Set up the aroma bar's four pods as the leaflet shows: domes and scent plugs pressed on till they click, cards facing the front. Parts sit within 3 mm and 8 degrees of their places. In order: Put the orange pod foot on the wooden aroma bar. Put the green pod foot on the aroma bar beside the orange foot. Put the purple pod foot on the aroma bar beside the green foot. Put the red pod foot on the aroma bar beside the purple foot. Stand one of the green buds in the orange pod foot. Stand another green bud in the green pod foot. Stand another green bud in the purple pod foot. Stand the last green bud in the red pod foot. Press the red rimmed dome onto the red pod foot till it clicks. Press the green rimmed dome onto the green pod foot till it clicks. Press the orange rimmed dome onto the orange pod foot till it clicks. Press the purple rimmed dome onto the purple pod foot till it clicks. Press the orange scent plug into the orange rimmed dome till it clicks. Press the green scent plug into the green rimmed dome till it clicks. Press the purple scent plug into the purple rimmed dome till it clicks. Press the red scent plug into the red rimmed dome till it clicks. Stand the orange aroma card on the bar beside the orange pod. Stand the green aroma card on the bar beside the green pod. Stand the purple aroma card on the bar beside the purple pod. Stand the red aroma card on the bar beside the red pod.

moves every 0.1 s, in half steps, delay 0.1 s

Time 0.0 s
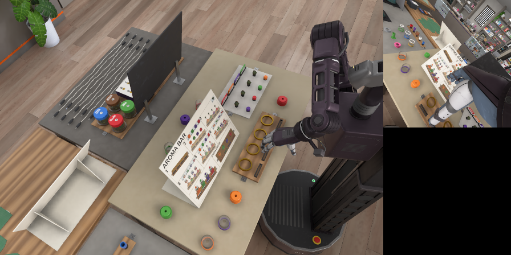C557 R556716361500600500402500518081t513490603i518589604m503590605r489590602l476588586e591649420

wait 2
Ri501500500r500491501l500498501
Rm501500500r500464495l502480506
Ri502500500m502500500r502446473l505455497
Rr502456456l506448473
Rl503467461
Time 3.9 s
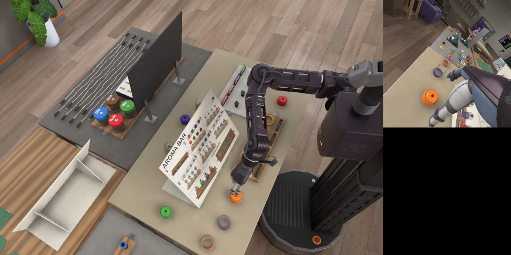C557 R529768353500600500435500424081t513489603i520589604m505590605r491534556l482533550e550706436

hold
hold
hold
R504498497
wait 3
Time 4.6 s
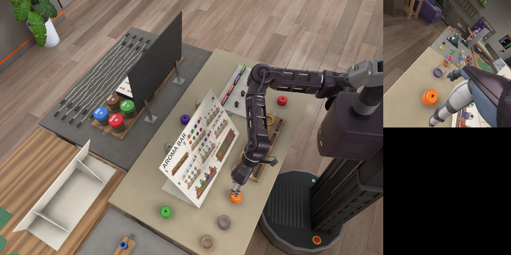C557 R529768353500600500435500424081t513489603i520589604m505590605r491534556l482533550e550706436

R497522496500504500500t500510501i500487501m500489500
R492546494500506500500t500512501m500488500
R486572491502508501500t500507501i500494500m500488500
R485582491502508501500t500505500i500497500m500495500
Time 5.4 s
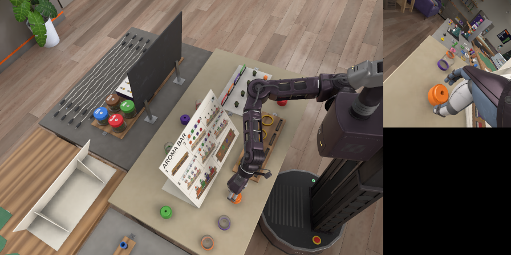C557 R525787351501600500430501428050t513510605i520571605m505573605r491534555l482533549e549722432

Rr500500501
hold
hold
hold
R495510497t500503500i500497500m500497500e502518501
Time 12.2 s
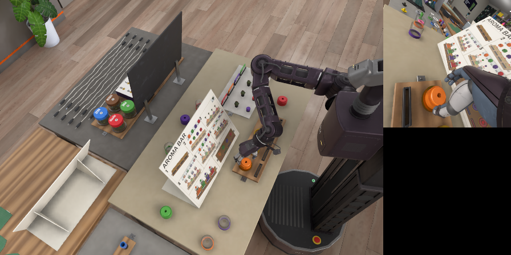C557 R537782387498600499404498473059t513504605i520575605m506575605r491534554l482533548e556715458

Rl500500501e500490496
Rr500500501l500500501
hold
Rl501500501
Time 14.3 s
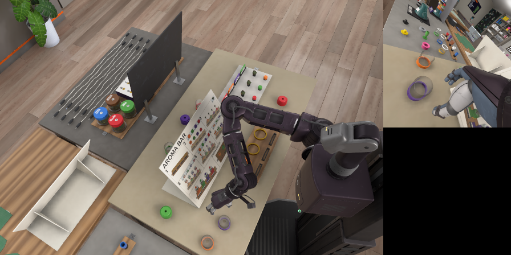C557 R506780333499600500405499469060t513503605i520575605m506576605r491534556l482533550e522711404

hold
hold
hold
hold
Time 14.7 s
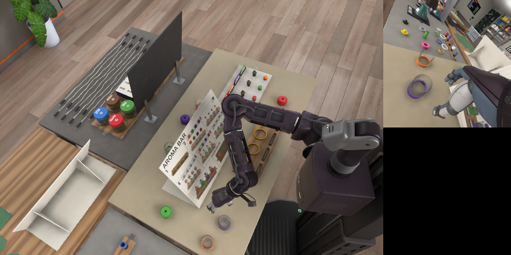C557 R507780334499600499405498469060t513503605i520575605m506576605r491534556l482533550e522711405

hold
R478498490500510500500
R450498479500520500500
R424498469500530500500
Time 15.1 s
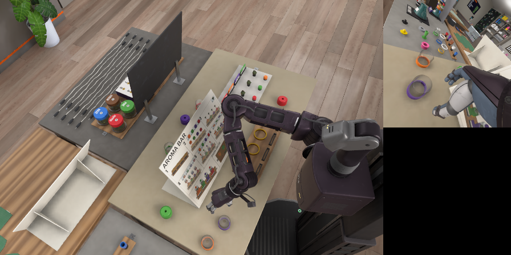C557 R505780334499600499404498472060t513503605i520575605m506576605r491534556l482533550e522711404

R409498464500536500500e481504438
R402498469500542500500e482506434
R402498478500542500500e486504436
R403498494500542500500e490496438
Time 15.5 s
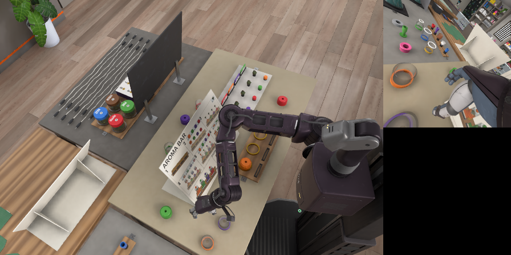C557 R487780327499600499400499496060t513503605i520575605m506576605r491534556l482533550e518712392

R402496507502540501500e493494444
R405496524502540501500
R407496533501540503500e497536470
R411504540499542502500
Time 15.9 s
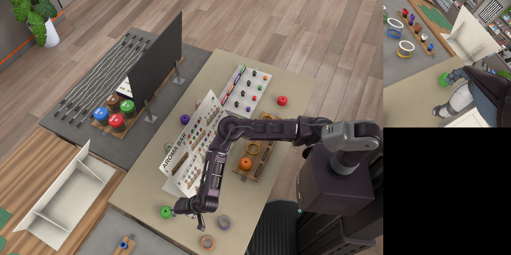C557 R467780328501600500403501525060t513503605i520575605m506576605r491534556l482533550e517713381

R422516538502538501500e502562459
R447528528502524501500e506564469
R474540519
R489528508501502503500
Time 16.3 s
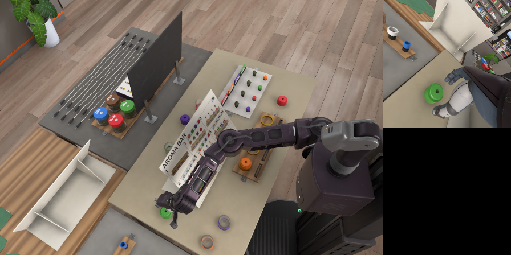C557 R452783335502600500412501548060t513503605i520575605m506576605r491534556l482533550e517724374

R496512503
hold
hold
hold
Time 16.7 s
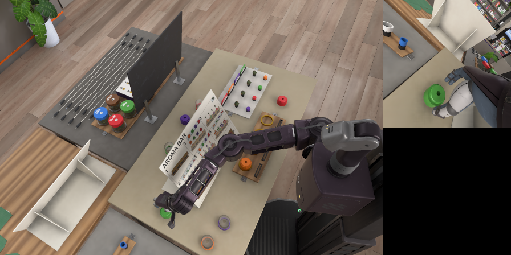C557 R450787336501600500413500549060t513503605i520575605m506576605r491534556l482533550e518727372

R497514496t500505500i500497500m500497500
R494528495t501520499i499490500m500490499r500500498l500500499e507532481
R496536494t500509500i499495500m500495500r500500499l500500499
R499532497t499497500i500501500m499500500r500500501l500500501
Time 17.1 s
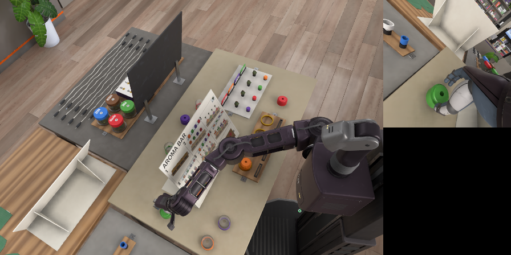C557 R449790336501600500413501549043t513514605i520569605m506570605r491534555l482533550e518730370

R501520498t499490500m500504500r500500501l500500501
Rt500506500i500497500m500497500
Rt501513499i500493500m500494500r500500498l500500499
R503498499t501514499i500493500m500493500l500500498
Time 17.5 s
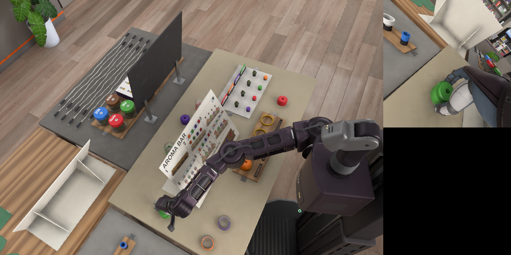C557 R449794335501600500413500549047t513511605i520570605m505570605r492534556l482533550e519734368

Rt501512498i500494500m500493499r500500498
Rt501513498i499493500r500501498l500500498
Rt501515497i499492499m500492498
Rt501516497m500491498r500501498
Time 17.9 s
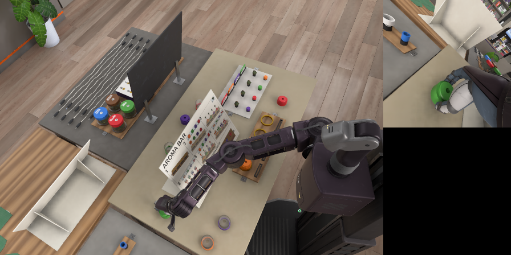C557 R449794335500600500413500549044t513513605i520569606m505569605r492534553l482533548e519734368

Rt501517497i499491499l501501499
Rt501518496m500491498r500500498l501501498
Rt501520496i499491499m500490498
R503484499t501521496i499490499r500500498
R503458499t501522496i499489499m500489498r500501498l500500499
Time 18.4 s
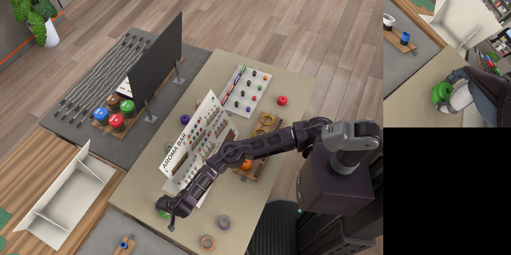C557 R449794335501600500413500549043t513513604i520569605m505569605r492535551l482534546e519734369

R501428498t501523495m500488498l500500499
R501404498i499488498m500488497r500501498l500500498
R501390498t501521496i499489499m500489498e492436516
R503384499t501519496i499491499m500490498r500501498l500501499e492422512
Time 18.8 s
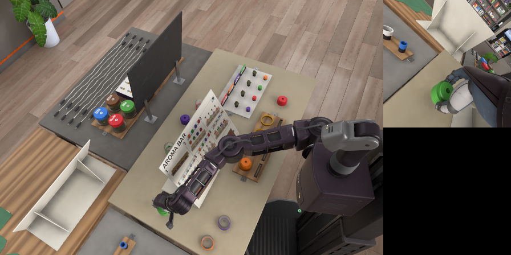C557 R449781335500600500413500549043t512513605i520568605m506569605r492535549l482534544e518727372

R502384501t501517497i499492499m499491498l500501499e498414504
R501382498t501516497m499492498e505404494
R502386496t501515497i499493499e510410487
R504384497e517412484
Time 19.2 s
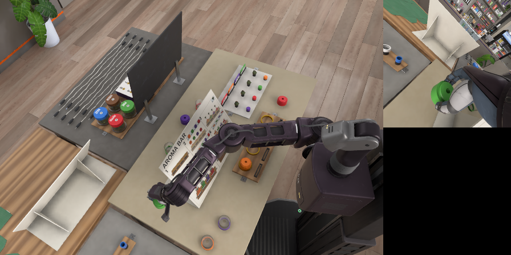C557 R449758335500600500413500549043t512513605i520568605m505569605r492536547l482535543e517710373

R510396502500496500500t501516497e520422500
R523418508500488500500t502521496i499490499m500490498e516438527
R535452514500478500500t502523495i499489499m500489498e517452559
R547486522500468500500e515466580
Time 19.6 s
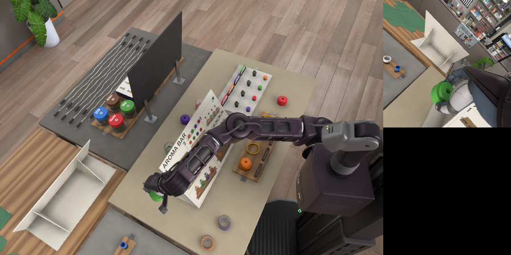C557 R451737336500600500411500545043t512513604i520568605m505569605r492536547l482535543e520694374

R557510525500462500500e518478593
R561520525499460497500
R562520523499460497500t501521496
R560520522500460500500t501520496i500490499m501490498
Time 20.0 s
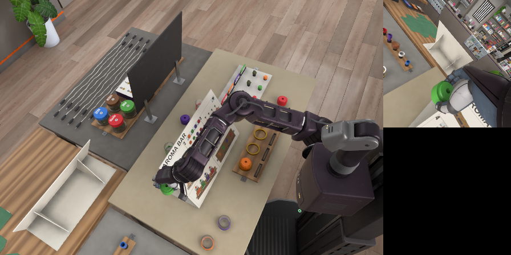C557 R461737341500600500402500522043t513513604i520568605m505569605r492536547l482535543e524688391

R560520524500462500500t501518496i500491499
R560522524501462498500t501517497i499492499m500491498
R560520524499460497500t500515498m500492499
R560520522499460497500i499493500e533512566
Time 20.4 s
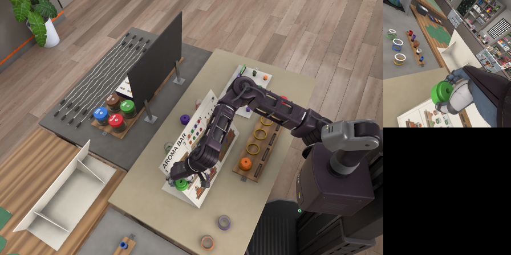C557 R473741346500600501400500495043t513513604i520568605m506569605r492536547l482535543e529690408

R558520523500462500500e535512563
R560520524500460500500t501517497m500492498e537516562
R559520525501460498500t502518497i499492499m500491498e538520560
R556520526501462498500e540520556
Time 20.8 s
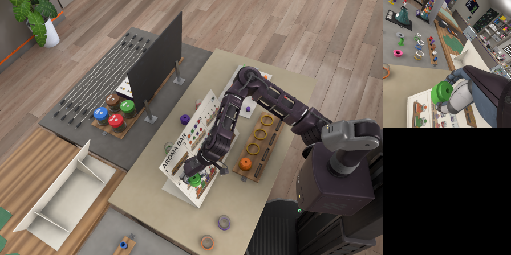C557 R485746352500600500406500467044t512512605i520568606m506569605r492536547l482535543e535693421

R553520527501462498500t502519496i499491499e541522553
R555520528498460499500e548524553
R554520530498460499500
R552520531500462500500m499490498
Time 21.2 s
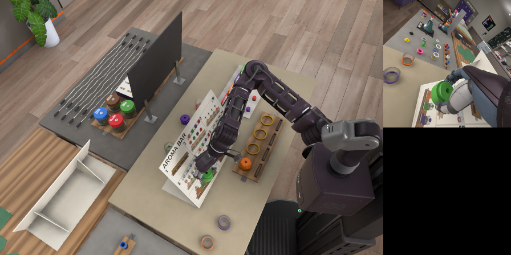C557 R496750358500600500419500442043t512513604i520568605m506569605r492536547l482535543e544697432

R560524537501468498500
R574530550501478498500
R584534562501484498500
R584534566500488500500
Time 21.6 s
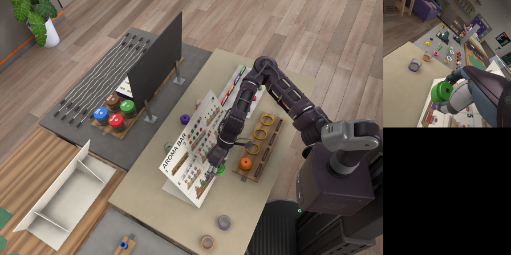C557 R508755367500600500434500425043t513513604i520568605m505569605r492536547l482535543e556703443

R580534569501488498500
R579534571501488498500t501518497m500491498
R578534574501488498500
R577536576501488498500
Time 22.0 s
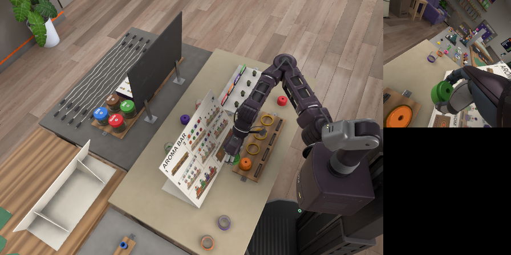C557 R525762382500600500441500419043t513513604i520568605m505569605r492536547l482535543e579712453

R576536578501488498500
R574534577501490498500
R567546569501490498500e612536478
R553566556503492499500
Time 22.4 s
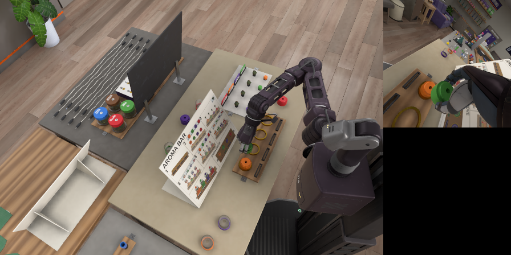C557 R540769398499600499448499415043t513513604i520568605m505569605r492536547l482535543e607720453

R535574539503494499500
R516566517
R503544504
R498520499501500498500
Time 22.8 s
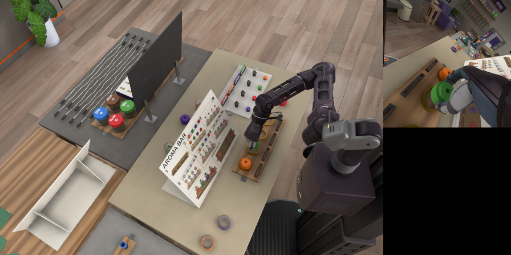C557 R548783407499600500451500413043t513513604i520568605m505569605r492536547l482535543e617724451

hold
R501500498
hold
R498500499
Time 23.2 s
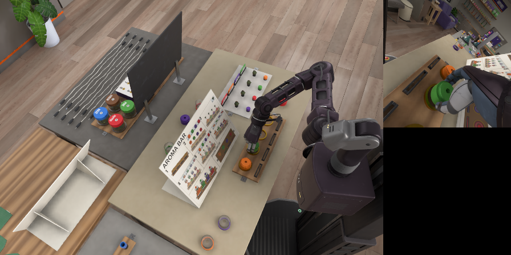C557 R548786407500600500451500413043t513513604i520568605m505569605r492536547l482535543e616723451

hold
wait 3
R499500497
R497500496
hold
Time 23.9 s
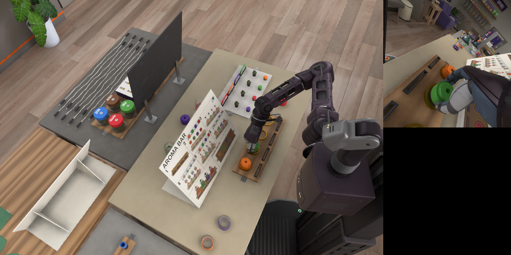C557 R548786407500600500451500413043t513513604i520568605m505569605r492536547l482535543e616723451

hold
hold
R501502498
R504506497
R504512497
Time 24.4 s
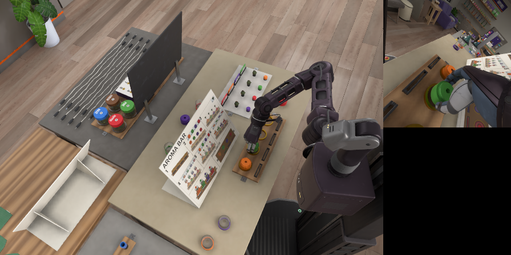C557 R548786407500600500451500413043t513513604i520568605m505569605r492536547l482535543e616723451

R501516498
R498518499
R498518499
R501512498
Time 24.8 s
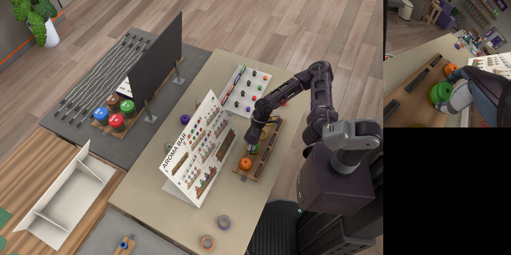C557 R548790407500600500451500413043t513513604i520568605m505569605r492536547l482535543e615723451

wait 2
R499500497t500513498i499494499m501493499
Rt500505500i500498500m500498500
Rt500499500i500501500m500501500
Rt500497500i500503500m499503500
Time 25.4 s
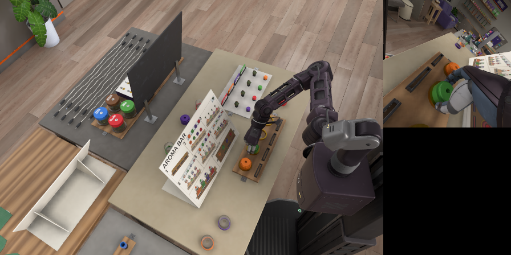C557 R549791407500600500451500413046t512511605i520569605m505569605r492536547l482535543e614723452

Rt500496500i500505500m500505500
hold
Rt500496500i500501500m500501500r500500501l500500501
Rm500499500r500498503l500499503
R499496497r500498506
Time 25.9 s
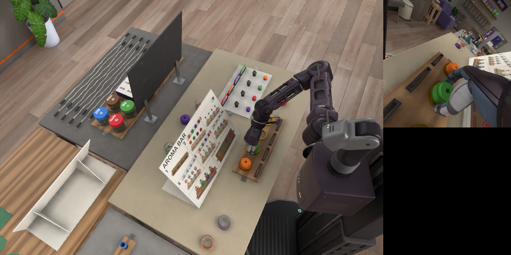C557 R549791407500600500451500413054t512507605i520573605m505574605r492536547l482535543e614723452

R499478497r500499503l501498504
R499460497t500497500i500503500m500503500r500500502l500500503
R499450497r500500502
R499454497l500500501
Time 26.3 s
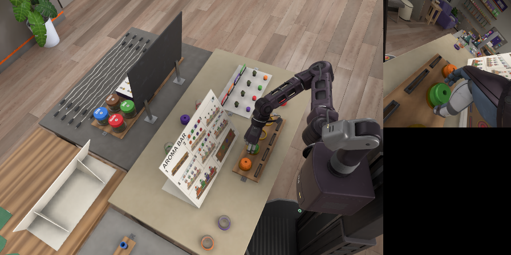C557 R548787407500600500451500413056t512505605i520573605m505573605r492535552l482533547e616723451

R499470497l500500501
R498488499r500500502
Rl500500501
Rl501499501
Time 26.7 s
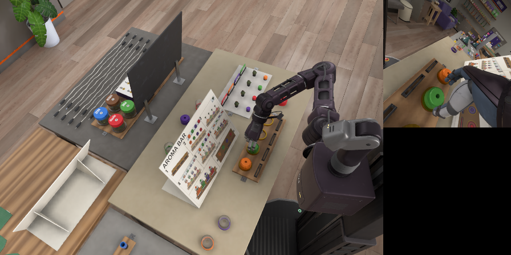C557 R549780407500600500451500413060t512503605i520575605m505576605r492534554l482534549e618723450

Rl501499501
B500497500
B500487500
B499474499
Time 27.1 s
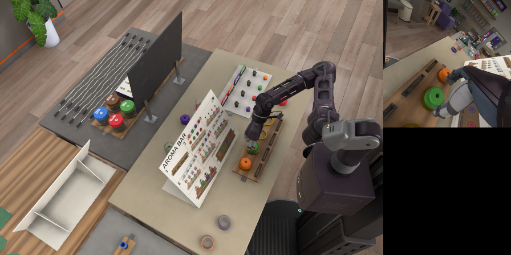C557 R549780407500600500451500413060t512503605i520575605m505576605r492534555l482533550e618723451

B499462499
B499455499
B499451499
B498453499
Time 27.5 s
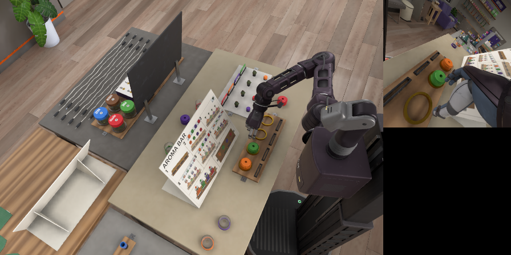C557 R552780425500600500451500413060t512503605i520575605m505576605r492534555l482533550e621723465

B498458499
B499468499
B500480499
hold
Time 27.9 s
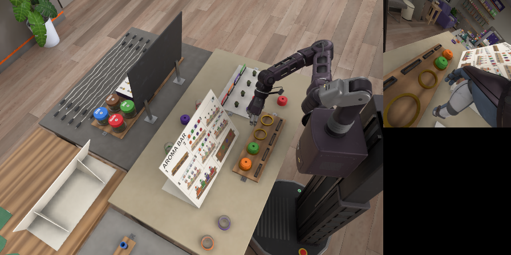C557 R555780441500600500451500413060t512503605i520575605m505576605r492534555l482533550e624723483

hold
hold
hold
hold
